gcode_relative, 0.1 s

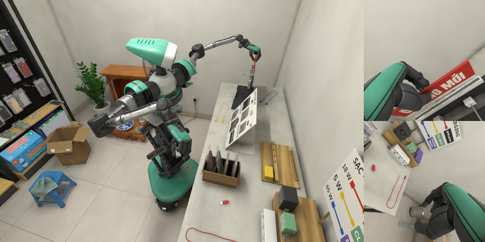R 496 -353 1217, 11 -45 -89, 98 20 1, 19, tips 15 23 124, 15 71 126, 6 43 74, -10 40 66, -21 39 59. L 296 765 1228, 19 19 -96, -90 -34 -25, 0, tips 15 -38 124, 24 -53 126, 6 -53 126, -10 -43 56, -22 -41 51. Base. Camera 874 -711 1828, -54 55 -63, 74 67 -5

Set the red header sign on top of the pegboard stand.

T1 G91 G1 X0.0 Y0.0 Z0.0 A0.0 B0.0 C0.0 S19.5
T2 G91 G1 X-0.6 Y0.6 Z-1.0 A0.0 B-0.4 C0.0 S0.0
